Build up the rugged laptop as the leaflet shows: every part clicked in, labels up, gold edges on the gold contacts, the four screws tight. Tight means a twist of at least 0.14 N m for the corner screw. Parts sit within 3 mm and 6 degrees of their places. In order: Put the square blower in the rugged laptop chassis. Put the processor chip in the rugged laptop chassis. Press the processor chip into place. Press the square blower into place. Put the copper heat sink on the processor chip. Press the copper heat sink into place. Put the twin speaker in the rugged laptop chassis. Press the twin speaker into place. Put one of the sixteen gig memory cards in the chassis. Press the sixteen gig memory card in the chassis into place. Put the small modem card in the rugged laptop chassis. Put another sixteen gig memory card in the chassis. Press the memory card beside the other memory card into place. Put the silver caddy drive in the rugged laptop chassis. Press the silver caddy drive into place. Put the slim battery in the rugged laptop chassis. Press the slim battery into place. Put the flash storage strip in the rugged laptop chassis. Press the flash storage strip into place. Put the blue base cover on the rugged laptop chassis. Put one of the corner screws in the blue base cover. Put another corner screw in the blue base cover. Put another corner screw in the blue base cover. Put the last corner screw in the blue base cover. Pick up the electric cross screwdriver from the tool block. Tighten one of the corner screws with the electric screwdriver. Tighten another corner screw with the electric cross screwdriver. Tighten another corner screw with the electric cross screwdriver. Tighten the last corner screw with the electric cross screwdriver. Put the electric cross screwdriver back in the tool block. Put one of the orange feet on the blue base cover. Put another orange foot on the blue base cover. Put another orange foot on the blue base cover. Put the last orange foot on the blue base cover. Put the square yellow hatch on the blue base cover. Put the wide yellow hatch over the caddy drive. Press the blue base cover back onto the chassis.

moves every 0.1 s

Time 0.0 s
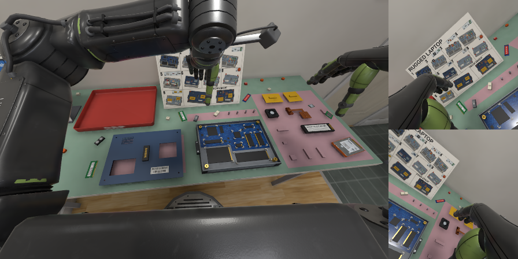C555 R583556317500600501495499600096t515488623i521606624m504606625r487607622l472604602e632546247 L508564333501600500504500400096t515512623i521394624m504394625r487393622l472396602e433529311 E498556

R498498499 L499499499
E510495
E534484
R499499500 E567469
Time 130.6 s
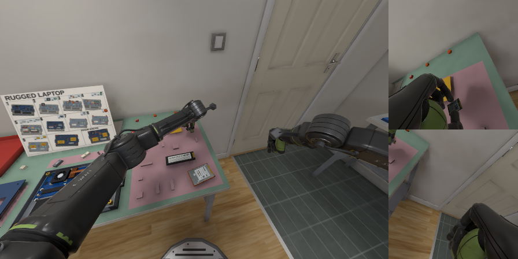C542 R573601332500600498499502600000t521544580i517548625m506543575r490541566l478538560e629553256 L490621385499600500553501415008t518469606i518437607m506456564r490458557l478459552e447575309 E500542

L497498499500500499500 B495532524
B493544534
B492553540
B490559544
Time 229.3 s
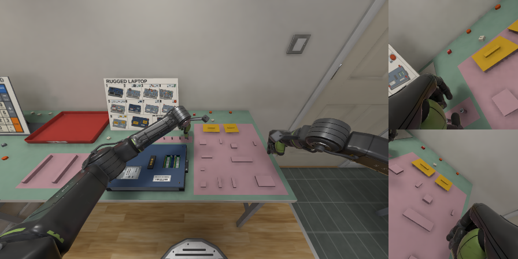C542 R573603332499600500499500600000t521544580i517546624m506543575r490541566l477539559e630555254 L489623379500600500500500400014t517473607i517432607m506456574r490460566l479461559e431586304 E500542

Lt500500499i500502500r500500501
L500499499t501493498i502510497m500500499r500500498l500499499
Lt500498500i500502500m501500500r499500500l499500500
Lt500499500i500501500r499500500l500500501
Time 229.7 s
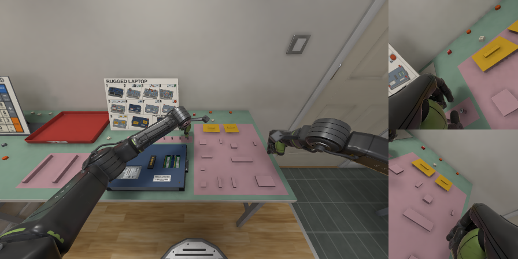C542 R573603332499600500499500600000t521544580i517546624m506543575r490541566l477539559e631555254 L489623379500600500500500400007t517470605i519440606m506456573r490460565l479461559e431586305 E500542

L499501499t500501501i499497502m500500501r500500501l500500501
L499508499t500496499i500504499m499500500r501500499l501500499
L498513499t501490497i501510496m500500497r501500497l501500497
L499513499t500500501i499499501m500500501r500500501l501500500
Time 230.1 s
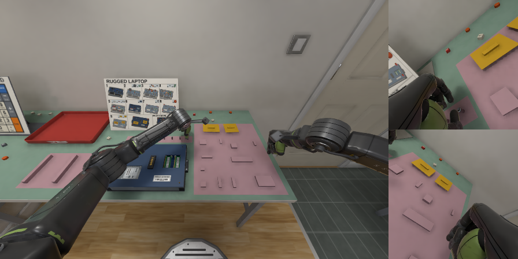C542 R573603332499600500499500600000t521544580i517546624m506543575r490541566l477539559e630555254 L489627379500600500500500400003t517467605i519441606m506457573r490460565l479461558e431587304 E500542

L499510499i499495502l500500501
L500507499500500500500m500500502r500500502
L499504499
L499502499
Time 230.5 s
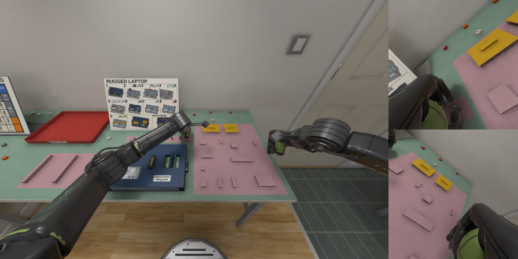C542 R573603332499600500499500600000t521544580i517546624m506543575r490541566l477539559e630555254 L489630379500600500500500400008t517470607i518437608m506457574r490460566l479461559e431589303 E500542

hold
hold
hold
L498499499
hold
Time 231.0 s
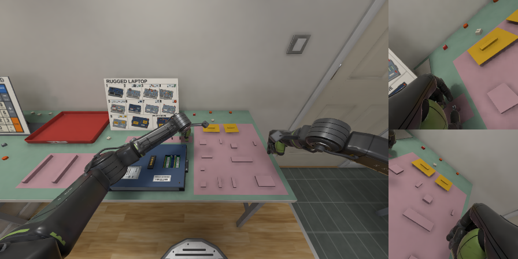C542 R573603332499600500499500600000t521544580i517546624m506543575r490541566l477539559e630555254 L489631379500600500500500400008t517470607i518437608m506457574r490460566l479461559e431589303 E500542

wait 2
Lt500495500i500505500
hold
Li500505500
Lt500498500i500505500
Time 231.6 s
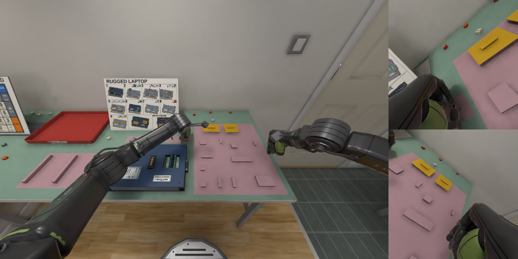C542 R573603332499600500499500600000t521544580i517546624m506543575r490541566l477539559e630555254 L489631379500600500500500400001t517465607i518441608m506457574r490460566l479461559e431589303 E500542

Li500505500
Lt500503500i500505500
hold
Lt501499499i501502499m500500499r500500499l500500499
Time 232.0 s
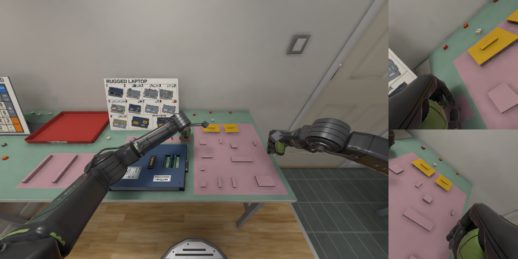C542 R573603332499600500499500600000t521544580i517546624m506543575r490541566l477539559e630555254 L489631379500600500500500400000t517467607i519446608m506457574r490460566l479461559e431589303 E500542

Li500501498m500500497r500500497l500500498
L499499499t500497499i500502499m500500497l500500497
Li500502499m500500497r500500497
Lm500500497l500499498
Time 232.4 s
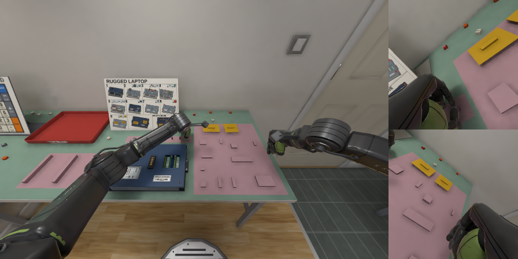C542 R573603332499600500499500600000t521544580i517546624m506543575r490541566l477539559e630555254 L489631379500600500500500400000t518465606i519446608m507457571r491460563l479461557e431589303 E500542

Lt500498499r499499498
L499497499
L499494499
L499491499
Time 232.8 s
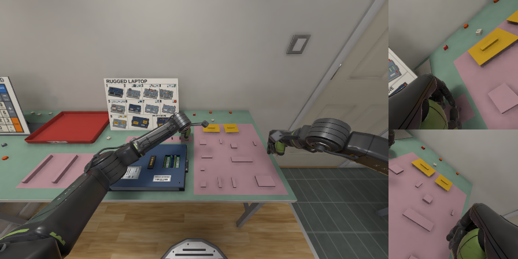C542 R573603332499600500499500600000t521544580i517546624m506543575r490541566l477539559e630555254 L489630379500600500500500400000t518465606i519446608m507457569r490459561l478460555e431589303 E500542

L499490499
L498486496
L497479491
L494480480
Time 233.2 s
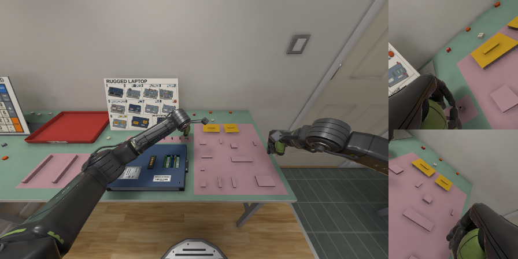C542 R573603332499600500499500600000t521544580i517546624m506543575r490541566l477539559e630555254 L488624378500600500500500400000t518465606i519446608m507457569r490459561l478460555e429587304 E500542

L491488467e478504493
L489495458e474507490
R499498499 L489497455e475508488
L491498465
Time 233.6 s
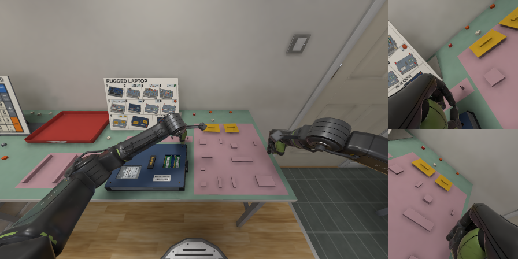C542 R573602332499600500499500600000t521544580i517546624m506543575r490541566l477539559e631555254 L485620362500600501500501400000t518465606i519446608m507457569r490459561l478460555e419589299 E500542

L495498483
hold
hold
hold
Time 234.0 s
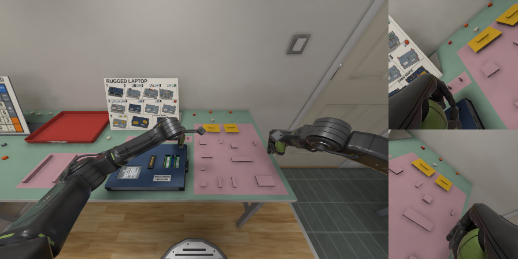C542 R574603332499600500499500600000t521544580i517546624m506543575r490541566l477539559e631555254 L484620358500600500500500400000t518465606i519446608m507457569r490459561l478460555e417590298 E500542

L499500499
hold
L499501500499500500500
L499501500
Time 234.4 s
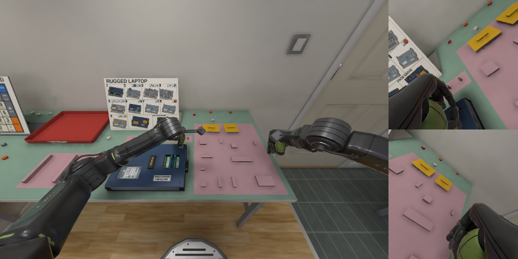C542 R573602332499600500499500600000t521544580i517546624m506543575r490541566l477539559e631555255 L484621358500600499500499400000t518465606i519446608m507457569r490459561l478460555e417590298 E500542

L500501500
hold
L499501499
hold
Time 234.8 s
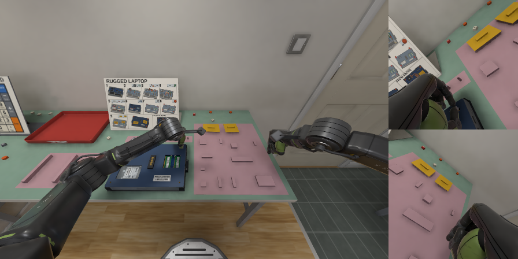C542 R573602332499600500499500600000t521544580i517546624m506543575r490541566l477539559e631555254 L484622358500600499500499400000t518465606i519446608m507457569r490459561l478460555e417590298 E500542

L499501499
L499501499
L499501499
L499501499
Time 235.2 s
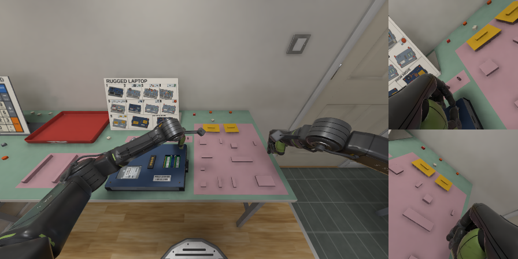C542 R573602332499600500499500600000t521544580i517546624m506543575r490541566l477539559e631555254 L484622358500600499500499400000t518465606i519446608m507457569r490459561l478460555e417591298 E500542

L499501499
L499501499
L499501499
L499501499
